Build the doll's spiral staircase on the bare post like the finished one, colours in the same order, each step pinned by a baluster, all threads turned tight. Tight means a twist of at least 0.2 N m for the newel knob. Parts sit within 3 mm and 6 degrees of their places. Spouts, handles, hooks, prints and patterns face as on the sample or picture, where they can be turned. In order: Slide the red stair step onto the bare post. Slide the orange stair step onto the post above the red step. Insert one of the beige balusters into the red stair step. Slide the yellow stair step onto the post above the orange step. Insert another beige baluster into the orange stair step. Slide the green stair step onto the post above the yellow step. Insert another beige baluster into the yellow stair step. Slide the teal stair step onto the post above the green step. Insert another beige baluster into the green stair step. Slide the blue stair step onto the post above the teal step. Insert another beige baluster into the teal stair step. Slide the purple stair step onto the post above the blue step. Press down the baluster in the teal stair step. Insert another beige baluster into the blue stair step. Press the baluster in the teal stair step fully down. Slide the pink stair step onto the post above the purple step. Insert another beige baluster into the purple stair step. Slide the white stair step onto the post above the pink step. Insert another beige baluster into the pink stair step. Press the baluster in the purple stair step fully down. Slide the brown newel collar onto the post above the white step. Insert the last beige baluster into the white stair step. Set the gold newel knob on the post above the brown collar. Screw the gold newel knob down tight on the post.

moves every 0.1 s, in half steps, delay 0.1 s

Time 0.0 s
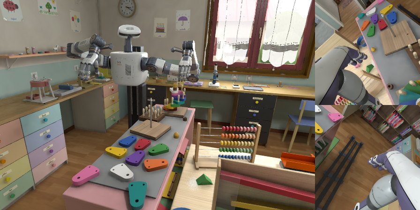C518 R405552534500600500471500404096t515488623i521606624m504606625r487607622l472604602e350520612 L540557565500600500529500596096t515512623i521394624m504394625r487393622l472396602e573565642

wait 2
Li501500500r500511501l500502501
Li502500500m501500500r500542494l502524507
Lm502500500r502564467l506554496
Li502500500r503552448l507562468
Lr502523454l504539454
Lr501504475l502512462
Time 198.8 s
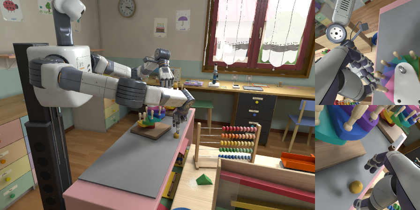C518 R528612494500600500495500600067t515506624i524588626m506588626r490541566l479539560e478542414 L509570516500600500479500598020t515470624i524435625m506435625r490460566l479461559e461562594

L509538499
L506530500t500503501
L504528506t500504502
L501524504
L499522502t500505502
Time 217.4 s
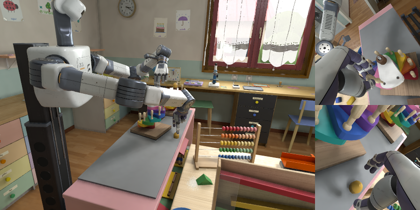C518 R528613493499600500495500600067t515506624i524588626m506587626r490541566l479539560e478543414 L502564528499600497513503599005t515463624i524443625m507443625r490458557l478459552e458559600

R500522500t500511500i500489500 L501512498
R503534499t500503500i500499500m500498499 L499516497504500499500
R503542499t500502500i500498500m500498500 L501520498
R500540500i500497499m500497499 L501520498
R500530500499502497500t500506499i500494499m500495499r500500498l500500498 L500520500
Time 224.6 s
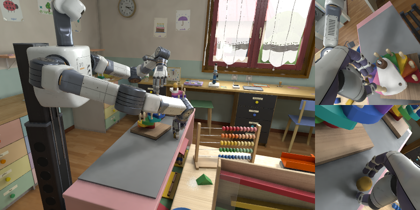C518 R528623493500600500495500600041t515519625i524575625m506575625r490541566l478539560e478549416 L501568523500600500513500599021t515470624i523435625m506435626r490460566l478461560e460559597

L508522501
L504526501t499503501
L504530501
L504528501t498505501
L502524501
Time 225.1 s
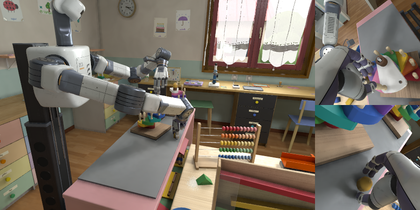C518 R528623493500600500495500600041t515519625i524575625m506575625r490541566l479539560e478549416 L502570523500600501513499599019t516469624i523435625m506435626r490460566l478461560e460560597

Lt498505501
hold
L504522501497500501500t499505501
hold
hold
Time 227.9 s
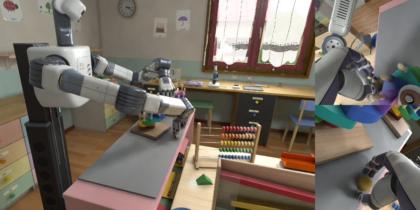C518 R528623493500600500495500600041t515519625i524575625m506575625r490541566l479539560e478549416 L510580500500600500478500598021t515471625i523435625m506435626r490460566l478461560e465566585

L501500509
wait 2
Lt500501500
hold
Lt500502500
hold
Rt500506500i500495500m500496500 L501500503
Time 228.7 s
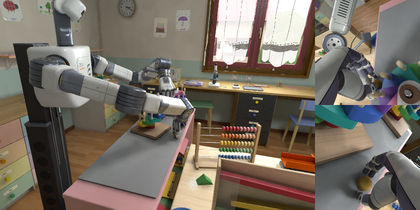C518 R528623493500600500495500600041t515519625i524575625m506575625r490541566l479539560e478549416 L510580502500600500478500598021t515471624i523435625m506435626r490460566l478461560e465566586

hold
R500500500500498500500i500495500m500496500
Rt499505500i500495500m500496500 L501500503
Rt499504500i500495500m500496500 L500498500
Rt500504500i500495500m500496500 L499496496t499502500
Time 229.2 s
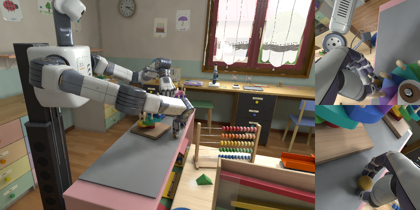C518 R528623493500600500494500600027t515526625i524568626m506569625r490541566l479539560e478549416 L510580502500600500478500598021t515471624i523435625m506435626r490460566l478461560e465566586

R500498500500498500500t500500499i499500500m500496501 L503484497
R500492500i500501500m500496501 L511468506t499500500
R500476500t501506498i500497499m500499499r500500499e505478498 L528458527t500499500
R500452500t501512498i500494499m500498498r500500497l500500498 L550464550
R498422499500484500500t501511498l501500497 L565478574
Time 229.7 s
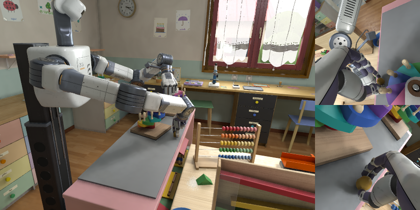C518 R528618493500600500493500600025t515527624i524567626m506567625r491541565l478539559e478546415 L516573507500600500478500598022t515472624i523435625m506435626r490460566l478461560e467561586

R492392499500456500500i499494499m500497499r500500497 L573492594
R477372498500426500500t501510498i498492498m500496498r499500497l501501497e513448530 L564502612
R463368497500406500500t501512497m500495498e515440548 L545512622
R443370499500394500500t502513497i498491498m500495498r500500497l500500498e514434556 L521520626
R423378500499390502500t502514496r500500497l500500498 L500524625
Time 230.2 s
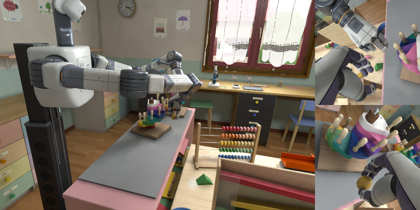C518 R521588492501600501435500576023t514528624i524567626m506566624r490541561l479540555e481532422 L529574535500600500478500598022t515472624i523435625m506435626r490460566l478461560e462558595

R413394507497394501500l500500498 L489524607
R410418521497404501500i499491497r500501497l500501498e501456549 L487524583
R417442542497410501500m500495498l500501498e500462570 L490520552
R425464567499414504500e497476597 L497512526
R439484580499428504500r500501499l500501499e491486607 L499508508
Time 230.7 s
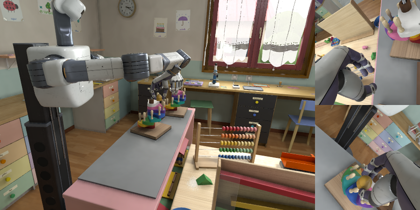C518 R500569500501600500400501502023t514528624i524567625m506566624r490541557l478541552e481522437 L526579553500600500478500598022t515472624i523435625m506435626r490460566l478461560e453559604

R455498579499450502500
R471506558498474499500
R485508531500490500500r499501499
R495508509
R499504502
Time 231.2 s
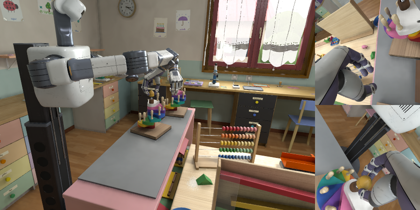C518 R493569513500600500402500478023t514528624i524566625m506566624r490543556l478542551e479522452 L526579554500600500478500598022t515472624i523435625m506435626r490460566l478461560e453559604

hold
hold
hold
hold
R501502498497500501500
R502504501491500501500
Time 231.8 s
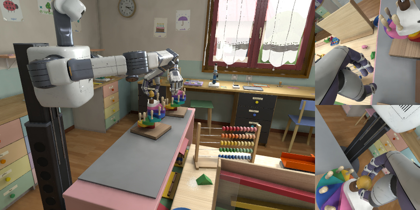C518 R493569513500600500402500478023t514528624i524566625m506566624r490543556l478542551e479522452 L526579554500600500478500598022t515472624i523435625m506435626r490460566l478461560e453559604

R503506503485500501500e490496533
R501506504485500501500
R501504503489500500500e491488524
R500506500
R500506500
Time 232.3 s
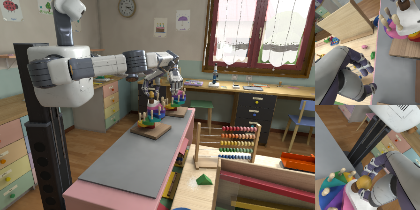C518 R493571513499599490402497478023t514528624i524566625m506566624r490543556l478542551e477520459 L526579554500600500478500598022t515472624i523435625m506435626r490460566l478461560e453559604

R500510500
R500510500
R500510500
R500508500
hold
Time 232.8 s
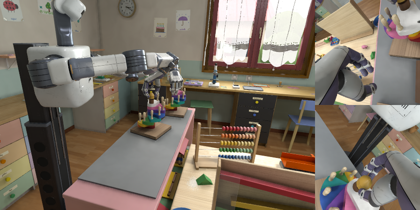C518 R493573513499599490402497478023t514528624i524567625m506566624r490543556l478542551e477522459 L526579554500600500478500598022t515472624i523435625m506435626r490460566l478461560e453559604

hold
R500500500500502500500 L500502500
R500500500500508500500
R502502501500524500500
R503502499500540500500
R503502499502564501500
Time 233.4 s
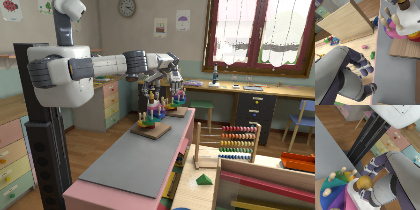C518 R493573513498599490401497489023t514529624i524567625m506567624r490543556l478542551e478523455 L526579554500600500478500598022t515472624i523435625m506435626r490460566l478461560e453559604

R503502499502582501500t503513497i498490498
R501502498500598500500e516520391
R501502498500606500500 Le499496502
R501502496502612501500e502510371
R501502496502610501500
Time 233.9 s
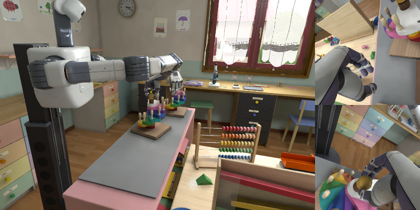C518 R493573513492599494423497564023t515528624i524566626m506566624r490543556l478542551e481525428 L526579554500600500478500598022t515472624i523435625m506435626r490460566l478461560e453559605

R499502497502602501500
R500502500500594500500e480454419
R498502499501576498500
R498502499503556499500
R500502500502534501500
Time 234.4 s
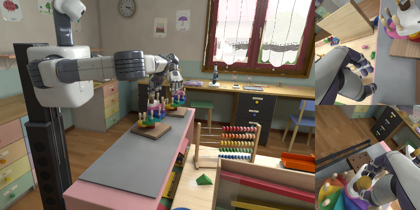C518 R493573512491600502492497600023t514528624i524566626m506566624r490543556l478542551e477516409 L526579553500600500478500598022t515472624i523435625m506435626r490460566l478461560e453558605

R502502501499518502500
hold
hold
hold
Rt503511498i499493498m500497500
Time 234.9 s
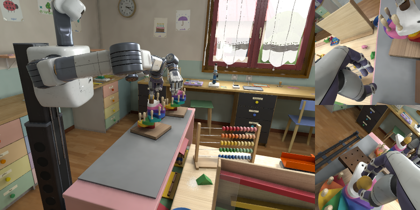C518 R493573512490599504504497600023t514527624i524566626m506566624r490543556l478542551e476514409 L526579554500600500478500598022t515472624i523435625m506435626r490460566l478461560e453559605

Rt501504499i500498499m500499500
R499502502501498498500t500499500i500501500m500501500
Rt500497500i500503500m500503500
R500502500500494500500t500496500i500505500m500505500
R500500500499488502500
R501500503498470499500i500504500m500501500r500499501l500499501
R501500503497448497500m500500501r500499504l500499504e514534533
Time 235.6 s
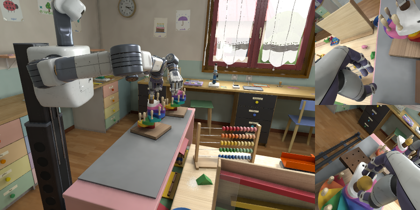C518 R493574512490599503497497600033t514523624i524571626m506571625r490543556l478542551e477518410 L526579554500600500478500598022t515472624i523435625m506435626r490460566l478461560e453558605

R501500503493422495500t501499500i500501500m500500501l500499503
R499500504491400490500r500499507l501498504e520530586
R494500506489388483500i500499500m500501500l501498503
R492500506491384478500r500499505l501499503e507494598
R493500502494384476500e501488587
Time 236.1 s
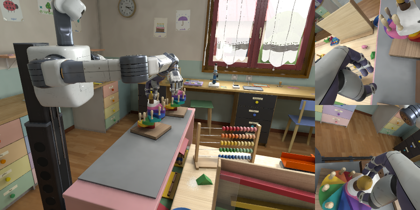C518 R493574513502600493427506569034t515522624i524572626m506571625r490541564l478539557e481523430 L526579554500600500478500598022t515472624i523435625m506435626r490460566l478461560e453558605

R494500498498390482500l501500502
R497500497500410489500e497494556
R499500497500432494500
R501500498499458496500
R501500498500478500500
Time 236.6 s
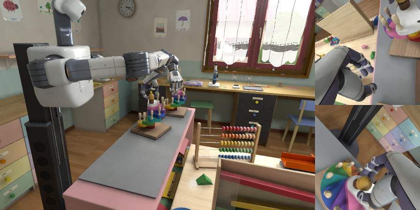C518 R492574513518598501402518496034t515522624i524571626m506571625r490540566l479539559e480522443 L526579554500600500478500598022t515472624i523435625m506435626r490460566l478461560e453559605

hold
R500500500500498500500
hold
hold
Rt500505500i500494500m500495500
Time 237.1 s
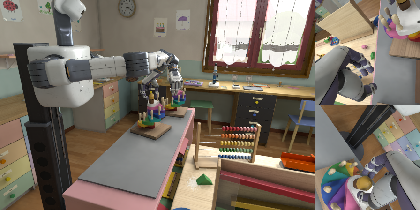C518 R492574513517598502402518490034t515522624i524571626m506571625r490540566l479539559e480522443 L526579554500600500478500598022t515472624i523435625m506435626r490460566l478461560e453559605

hold
R500500500500502500500t500505500i500494500m500495500
Rt500499500i500496500m500495500
R500500500500506500500t500501500i499498500m500499500
R500500500500512500500t501507499i499496499m500498499r500500499
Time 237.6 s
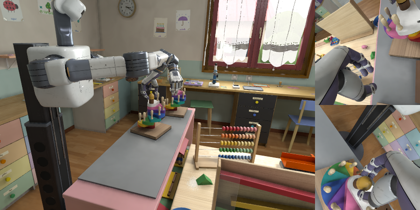C518 R492574513518598502402518491027t515524625i524566626m506566626r490540566l479539559e480522443 L526579554500600500478500598022t515472624i523435625m506435626r490460566l478461560e453559605

R502502501500530500500t501514497i499494498m500496498r500500497l500501498e502498484
R501502503500550500500t502517495i499492497m500494497l501500497
R501500503500576500500t502515496r500500497l501500497e503494456
R501500503502596501500t502515496i498491498m500493498r500500497l501501498
R503500503503610499500l500500498e499482432
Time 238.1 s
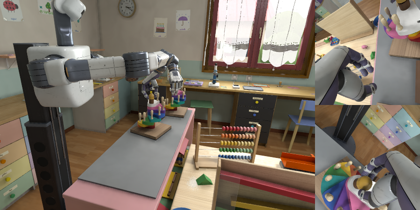C518 R493574513516598493407518533024t514526624i524565625m506565625r490540563l479539556e481521434 L526580554500600500478500598022t515472624i523435625m506435626r490460566l478461560e453559605

R503500503501616498500r500500497l500500498
R503500503500622500500l500500498e488454434
R505500504502620501500t503515496r500501497l500501498
R506500502502614501500e478426467
R504500501501610498500e472408490
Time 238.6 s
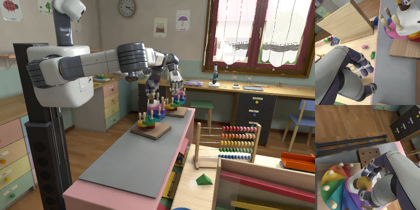C518 R493574513504598483480518596024t515526624i524565626m507565625r490540559l478540553e478509420 L526579554500600500478500598022t515472624i523435625m506435626r490460566l478461560e453559605

R504500501500604500500r500501498l500501498e462388516
R504500501500600500500
R504500501500598500500
R503500499500600500500
R503500499500600500500m499495498r500502499l500501500
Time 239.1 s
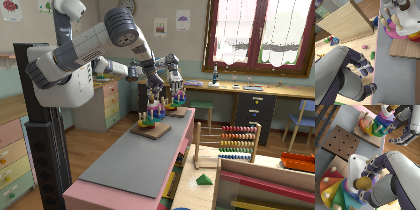C518 R493574513489598486563518575024t514526624i524565626m507564625r490542557l478541551e467484429 L526579554500600500478500598022t515472624i523435625m506435626r490460566l478461560e453559605

R503500499500608500500e480470561
R503500499500616500500e514522537
R503500499500620500500e543568522
R501500498500622500500e556600520
R501500498500622500500e557620525
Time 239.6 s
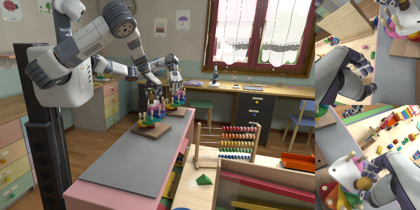C518 R493574512483599502598517489024t514526624i524565626m506564625r490543556l478542551e471491439 L526579553500600500478500598022t515472624i523435625m506435626r490460566l478461560e453559605

R499500497500622500500e551632531
R499500497499618502500e531604539
R499500497499614502500
R498500499499596502500
R498500499499574502500t506516496
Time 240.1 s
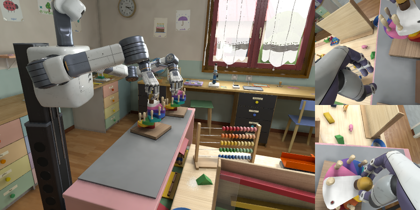C518 R493574512494599515543517411024t513526624i524564626m505565625r490543556l478542551e478511448 L526579554500600500478500598022t515472624i523435625m506435626r490460566l478461560e453559605

R498500499501548503500
R500500500501526503500
R500500500501512503500
hold
R502500501
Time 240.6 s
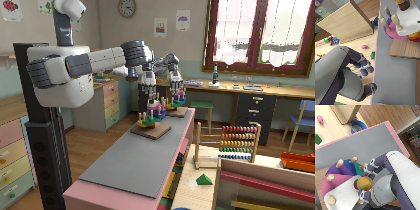C518 R493574512499599517514517402024t514526624i524565626m505565625r490543556l478542551e478513450 L526579554500600500478500598022t515472624i523435625m506435626r490460566l478461560e453559605

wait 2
Rt503509498i499495498m500496499
Rt500502500i500499500m500499500
Rt500498500i500502500m500502500
R502500501501498503500t500496500i500504500m500504500
R502500501501494503500t500495500i500505500m500505500
R500500500500488500500
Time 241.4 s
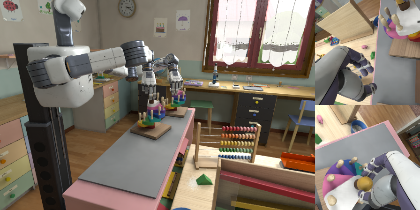C518 R493574512498599517515517403031t514523624i524569626m505569625r490543556l478542551e478513450 L526579554500600500478500598022t515472624i523435625m506435626r490460566l478461560e453559605

R500500500500470500500t500499500i500504500r500499501l500499501
R500500500499450502500t501501500i500502500r500499502l500500503
R502500501499426502500m501501500r500498506l500499504e501482475
R504500501500404500500i500499500r500499504l501498506
R504500501500388500500r500498506e508506441
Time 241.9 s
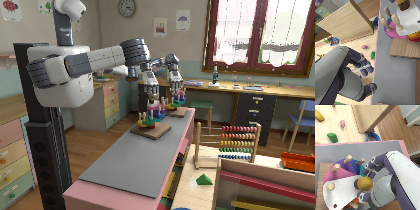C518 R493574512489599513562517423035t514522624i524572626m506571625r490541561l478541555e478510444 L526579554500600500478500598022t515472624i523435625m506435626r490460566l478461560e453558605

R501500503500384500500r500499505l501499502
R501502504500382500500l500500502
R501500504500382500500
R499500504499380502500r500500501e500514430
R499500504500380500500l501500501
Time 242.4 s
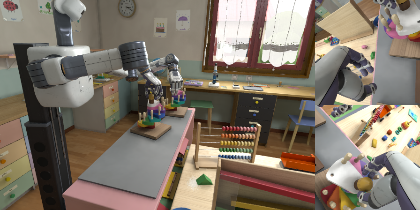C518 R493574513483598497597518515034t515522624i524571626m506572625r490540565l478540559e480514427 L526579554500600500478500598022t515472624i523435625m506435626r490460566l478461560e453559605

R499500504500382500500
R499500504502384501500e498532453
R499500504501388503500
R497500501500390500500
R496502501500390500500
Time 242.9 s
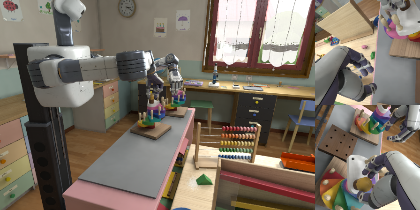C518 R493574513493598483539518590035t515522624i524571626m506572625r490540566l479539559e479522417 L526579554500600500478500598022t515472624i523435625m506435626r490460566l478461560e453558605

R496500501500390500500
R497500501500386500500
R498500499500384500500e509530546
R496502499499380502500e509514558
R496500499500378500500
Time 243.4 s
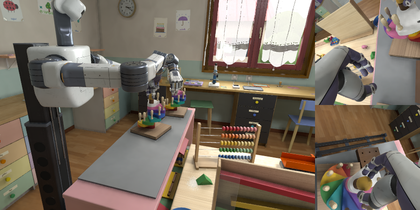C518 R493574513510598485445518581035t515522624i524571626m506572625r490540566l479539559e481530425 L526579554500600500478500598022t515472624i523435625m506435626r490460566l478461560e453559605

R496500499500382500500e504500572
R497500497500386500500e500484570 Le500500500
R499500496500400500500e499462563
R499500497500420500500
R501500498500446500500e497482533
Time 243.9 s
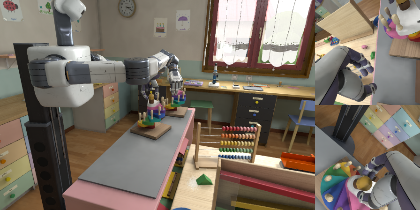C518 R492574513517598499402517506035t515522624i524571626m506572625r490540566l479539559e481526441 L526579554500600500478500598022t515472624i523435625m506435626r490460566l478461560e453558605

R501500498500470500500
R503500499498488499500
hold
hold
hold
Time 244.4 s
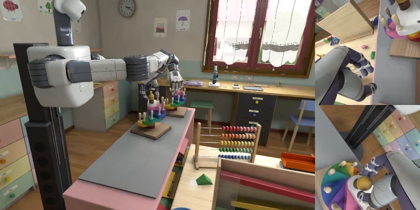C518 R492574513517599501402517492035t515522624i524571626m506572625r490540566l479539559e480525443 L526579554500600500478500598022t515472624i523435625m506435626r490460566l478461560e453558605

Rt500505500i500493500m500495500
hold
Rt500505500i500493500m500495500
R500500500502502501500t501500500i500498499m500495500
R500500500503506499500m500495500
R500500500500512500500t500502500i499496499m500499500
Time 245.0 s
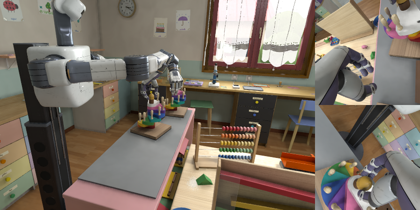C518 R492574513517599501402517493027t515525625i524567626m506566626r490540566l479539559e481526443 L526579554500600500478500598022t515472624i523435625m506435626r490460566l478461560e453558605

R502500501500528500500t500508499i499493499m500498499r500500499
R501500503500550500500t501513497i499492499m500496498r500500497l500500497
R501500503500576500500i499492498e502496452
R503500503500596500500t502512497m500495498r500500497
R503500503501610498500r500500497l501500498e498488427
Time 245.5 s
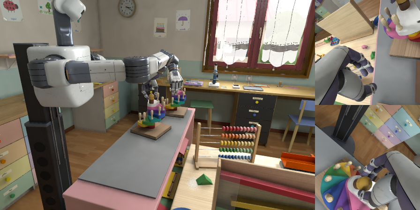C518 R492574513516598493408518535024t514526624i524565626m507565625r490540563l479540557e481525434 L526579554500600500478500598022t515472624i523435625m506435626r490460566l478461560e453558605

R503500503501616498500t502513497i498491498m499494498l501501498
R503500503500620500500t502515496r500500497l501501498e491466431
R506500502502620501500i498491497m500494497r500500497l500500498
R506500502503614499500l500500498e483432458
R504500501503606499500r499501497l500500498e480418478
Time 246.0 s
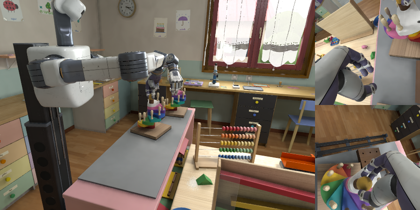C518 R493574513503598483481518597024t514526624i524565626m506564625r491540559l479540554e479516419 L526579554500600500478500598022t515472624i523435625m506435626r490460566l478461560e453559605

R504500501500602500500l500501498
R504500501500600500500e478418515
R504498499500600500500
R503498499500604500500t503516496r500502499l500501499
R503500499502608501500e488458547
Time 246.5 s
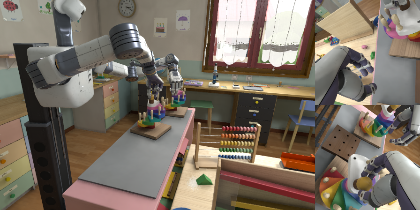C518 R493574513489598486564518575024t514526624i524565625m507564625r490541557l479541552e474496423 L526579554500600500478500598022t515472624i523435625m506435626r490460566l478461560e453559605

R503500499500612500500
R501498498500616500500
R501500498500620500500e498492571
R501500498500622500500e520544556
R501500498500622500500e540600544
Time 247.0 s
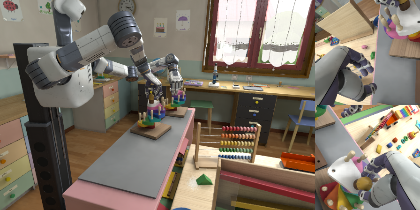C518 R493574512483599503598517487024t513526624i524564625m507565625r490543556l478542551e473495437 L526579554500600500478500598022t515472624i523435625m506435626r490460566l478461560e453558605

R499500497499620502500t505516496m499495498e538620541
R499500497499618502500
R498500499499610502500
R497498501499592502500
R498500499499572502500
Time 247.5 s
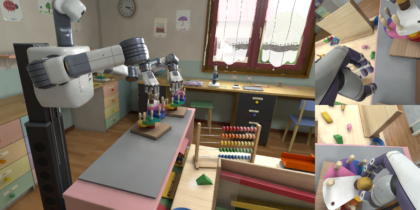C518 R493574512494599516541517410024t513526624i524564625m506565625r490543556l478542551e478512448 L526579554500600500478500598022t515472624i523435625m506435626r490460566l478461560e453559605

R500500500501546503500
R500500500501524503500
Rt506515496
hold
hold
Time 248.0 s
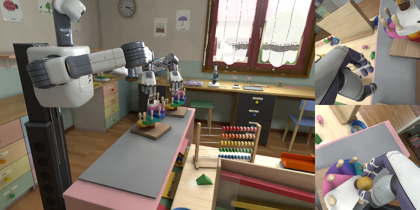C518 R493574512499599517514517402024t514526624i524565625m506565625r490543556l478542551e478514450 L526579554500600500478500598022t515472624i523435625m506435626r490460566l478461560e453559605

Rt503509498i499495499m500497499
Rt500501500i500499500m500499500
Rt500498500i500502500m500502500
R502500501501498503500t500496500i500504500m500504500
R499500502501494503500t500496500i500505500m500505500
R499500502500488500500
